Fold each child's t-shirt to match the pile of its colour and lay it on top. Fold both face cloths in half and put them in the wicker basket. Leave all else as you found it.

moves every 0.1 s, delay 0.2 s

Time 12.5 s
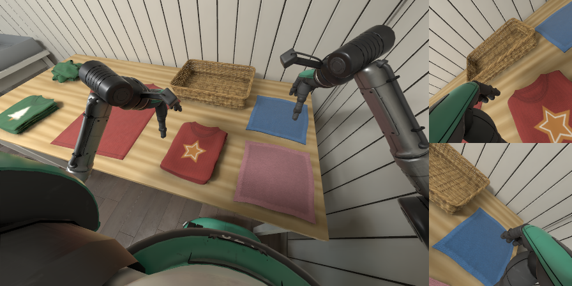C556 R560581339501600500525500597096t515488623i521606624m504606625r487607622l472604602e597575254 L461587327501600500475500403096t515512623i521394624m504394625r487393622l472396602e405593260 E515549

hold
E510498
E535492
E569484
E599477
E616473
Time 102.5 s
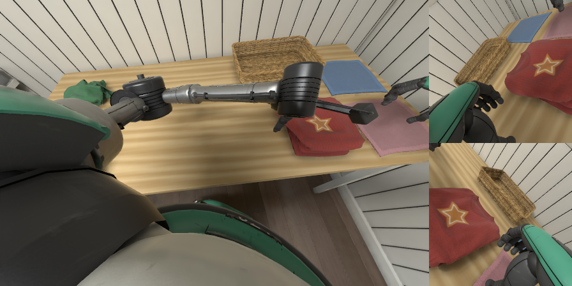C560 R631587322497600505453494588060t515510624i521584625m504584625r487584621l473586610e617545223 L540586315502600506458506410059t515490624i521416625m504416625r487416622l472413609e449565317 E526554

R504498505 L493498504
R501499502499500499500 L498499502499500500500
hold
hold
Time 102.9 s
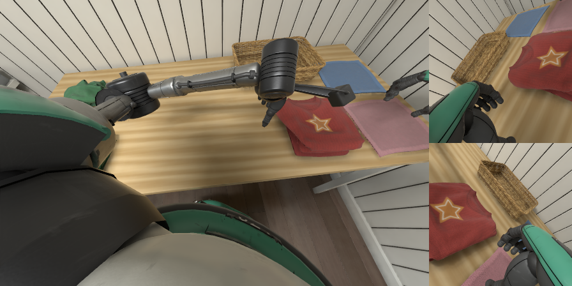C560 R634586325499600500452499588060t515510624i521584625m504584625r487585621l473587610e616544229 L535585318500600500455500410060t515491624i521415625m504416625r487415622l472413609e444564317 E526554

hold
hold
B500501503
B498505513
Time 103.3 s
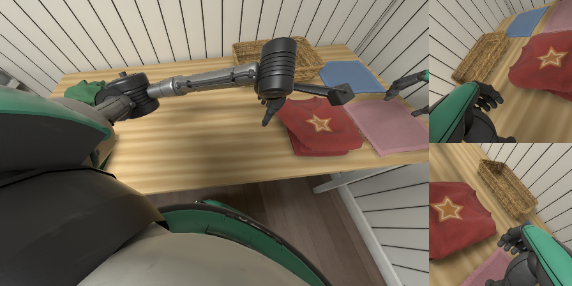C560 R634586325500600500453500588060t515510624i521584625m504584625r487585621l473587610e616544229 L535585318500600500455500411060t515491624i521415625m504416625r487415622l472413609e444564318 E526554

B496511526
B494516540
B493521552
B491524562
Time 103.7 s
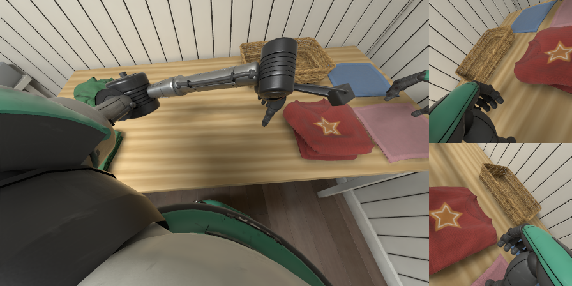C560 R634586325499600500453499588060t515509624i521584625m504584625r487585621l473587610e615544230 L534585318500600500455500410060t515491624i521415625m504416625r487415622l472413609e444564318 E526554

B490527568
B489528572
B488529574
B488528573
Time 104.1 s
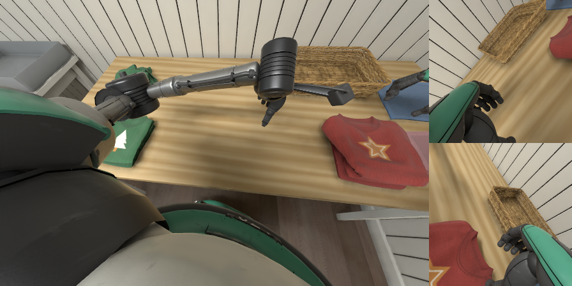C560 R634586325499600500453500588060t515509624i521584625m504584625r487585621l473587610e615544229 L535585318500600500455500410060t515491624i521415625m504416625r487415622l472413609e444564317 E526554

B489527569
B491524563
B492521553
B494516542
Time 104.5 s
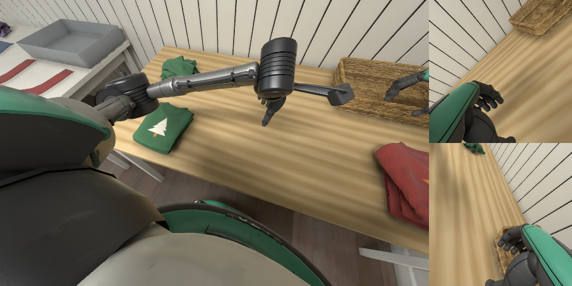C560 R634586325500600500453500588060t515509624i521584625m504584625r487585621l473587610e616544229 L535585318501600500455500410060t515491624i521415625m504416625r487415622l472413609e445564317 E526554

B496511529
B499506515
L502500499
hold
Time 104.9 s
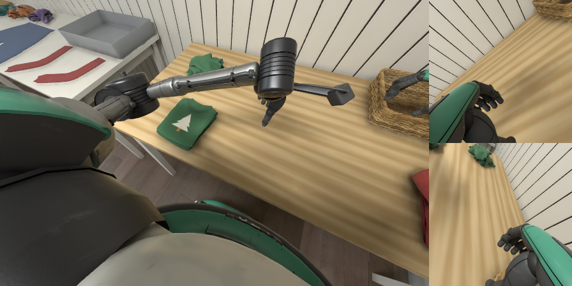C560 R635586325500600500453500588060t515509624i521584625m504584625r487585621l473587610e616544229 L535585318501600500455501411060t515491624i521415625m504416625r487415622l472413609e445564317 E526554

hold
hold
hold
hold
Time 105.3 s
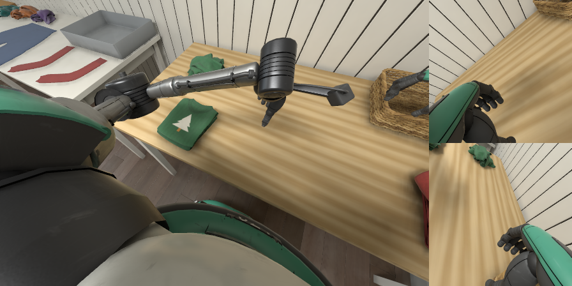C560 R634586325500600500453500588060t515509624i521584625m504584625r487585621l473587610e615544229 L534585318500600500455500410060t515491624i521415625m504416625r487415622l472413609e444564318 E526554

hold
hold
hold
hold
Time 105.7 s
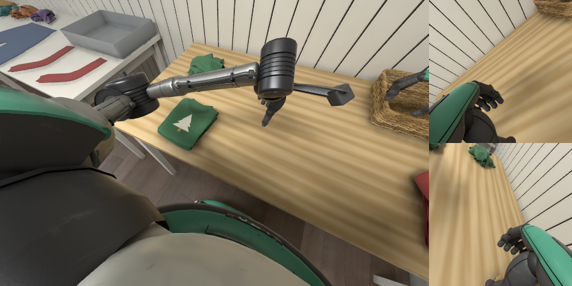C560 R634586325500600500453500588060t515509624i521584625m504584625r487585621l473587610e616544229 L534585318500600500455500410060t515491624i521415625m504416625r487415622l472413609e444564317 E526554

E490497
E468490
E444481
E433478
E445482
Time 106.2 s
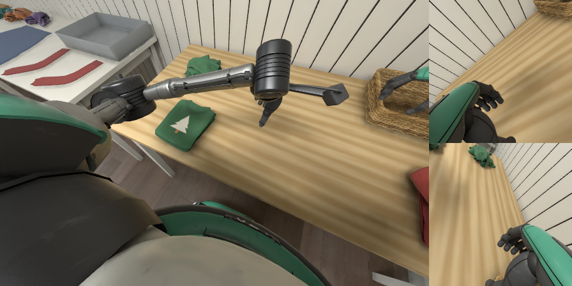C559 R627586334500600500446500584060t515509624i521584625m504584625r487585621l473587610e615544237 L528586320500600500462500408060t515491624i521415625m504416625r487415622l472413609e438564313 E522553

hold
hold
hold
hold
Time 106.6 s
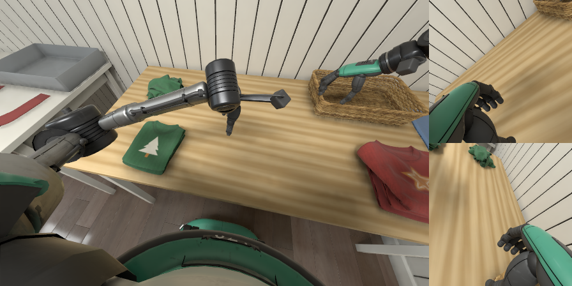C555 R601588359500600500430500571060t515509624i521584625m504584625r487585621l473587610e611546262 L508587324500600500483500402060t515491624i521415625m504416625r487415622l472413609e421566297 E509549

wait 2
L499500500
L493499504501498500500
L487499508503495500500m500499500l501499500
L482499510503494501500
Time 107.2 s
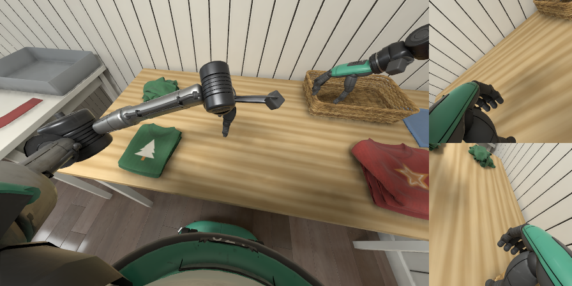C555 R600588360500600500429500570060t515509624i521584625m504584625r487585621l473587610e610546262 L506587324500600500484501401060t515491624i521415625m504416625r487415622l472413609e420566296 E509549

L478499512503494501500
L476498514503495500500
L474498516503495500500
L471498517503494501500
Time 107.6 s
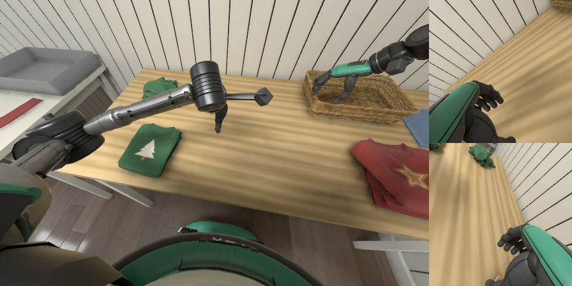C555 R600588360500600500429500570060t515509624i521584625m504584625r487585621l473587610e610546262 L498587329499600505492505400061t515491624i521415625m504415625r487415622l473412609e413565294 E509549

L469498519503494501500
L467498520503494501500e475490489
L465498521504495501500t500501500m500499500
L464497522504495500500
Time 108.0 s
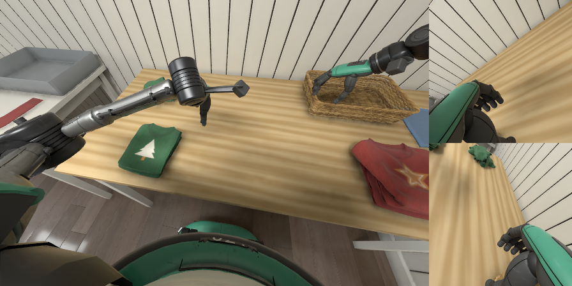C555 R600588360500600500429500570060t515509624i521584625m504584625r487585621l473587610e610546262 L485586337498600509501509400061t515491624i521415625m504415625r487415622l473412609e404562290 E509549

L463497522503494500500
L462497522503494501500
L462498523503494501500i500499500r500499500l500499500
L461498524503494500500
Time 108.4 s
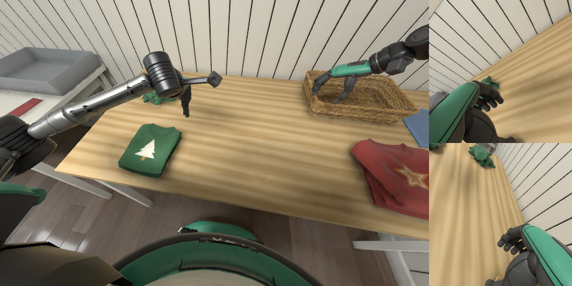C555 R600588360500600500429500570060t515509624i521584625m504584625r487585621l473587610e610546263 L469585347496599514509514401062t515492624i521415625m504415625r487415622l473412609e394558283 E509549

L461498523503495500500
L461497523504495501500e486488488
L461497523504494501500
L462497523504494501500l500499500
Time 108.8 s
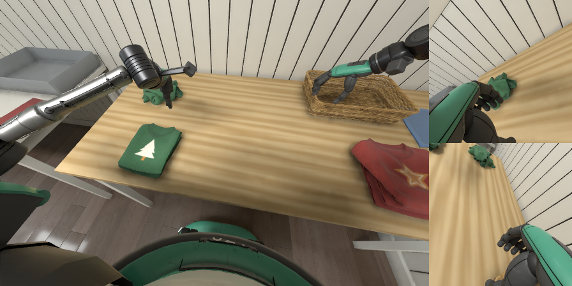C555 R600588360500600500429500570060t515509624i521584625m504584625r487585621l473587610e610546262 L453585357494598517517518403062t515492624i521415625m504415625r487414622l473411609e387554277 E509549

L463498523503494501500
L464498522503494500500l500501500
L465498521504495500500t500501500m500499500l499500500
L466498520504495501500l499499500
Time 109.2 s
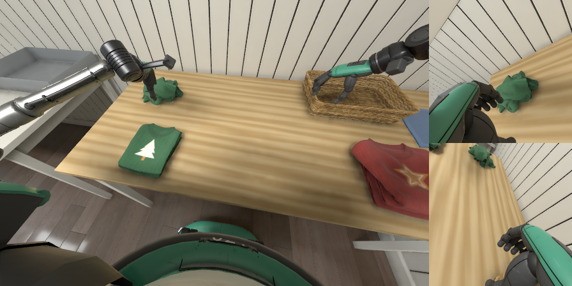C555 R600588360500600500429500570060t515509624i521584625m504584625r487585621l473587610e610546263 L436584368492597522525523406062t515492624i521415625m504415625r487414622l473411609e384552274 E509549

L469498519503494501500l500498499
L471498517503494501500l500498499
L473497516504494501500i500499500r500499500
L475498515504494500500
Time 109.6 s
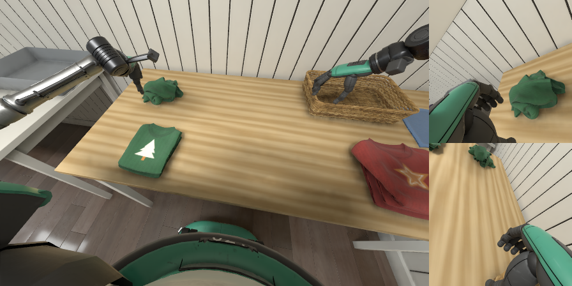C555 R600588360500600500429500570060t515509624i521584625m504584625r487585621l473587610e610546263 L422583376489596525533527409063t515492624i521415625m504414625r487414622l473412610e383551273 E509549

L478499513503495500500
L482499511503495501500e501498503
L485499509503495501500
L491499505502496501500
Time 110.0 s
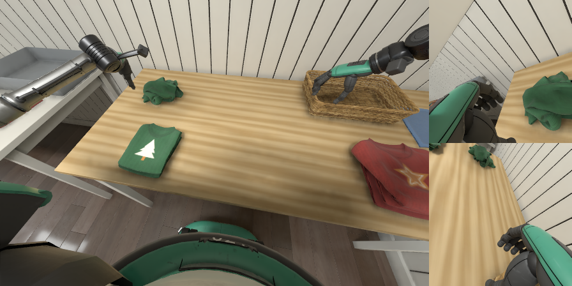C555 R600588360500600500429500570060t515509624i521584625m504584625r487585621l473587610e610546263 L411582383486595529540532414064t515492624i521414625m504414625r487413622l473411609e384551274 E509549

hold
L500499500501500500500
hold
hold
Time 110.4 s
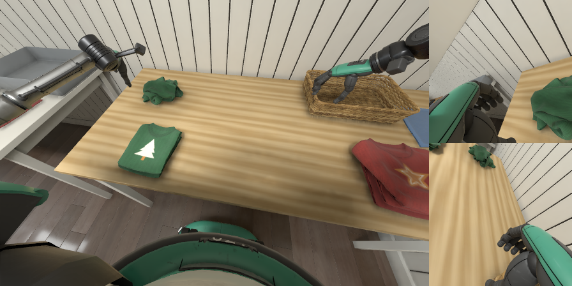C555 R600587359500600500429500570060t515509624i521584625m504584625r487585621l473587610e610546262 L408582385484594530543534416064t515492624i521414625m504414625r487413622l473411609e384551274 E509549

R497499498501501501500 L505501500501499501500
R494497496502503501500 L511502500503497502500
R493496495502504501500 L516502499504497502500
R491495494502503502500 L518501499504497502500
